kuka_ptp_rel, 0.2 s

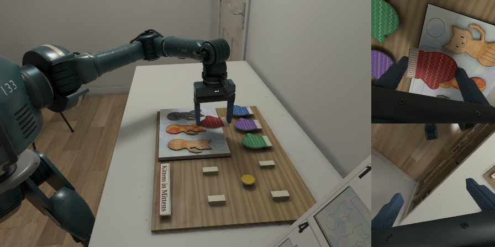R joints 156 38 -111 102 -36 104 -120, 312 -163 1133, 0 0 -100, 0 100 0, 110. L joints 105 77 -96 98 -86 97 -31, 422 439 879, 1 0 -100, -79 -61 -1, 83. Torso joints 250. Base. Camera 708 -182 1290, -45 72 -53, 86 51 -3

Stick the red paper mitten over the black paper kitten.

L: PTP_REL {A1 0.18, A2 8.52, A3 1.48, A4 8.21, A5 -0.74, A6 2.13, A7 0.51}
L: GRIP(75.3)
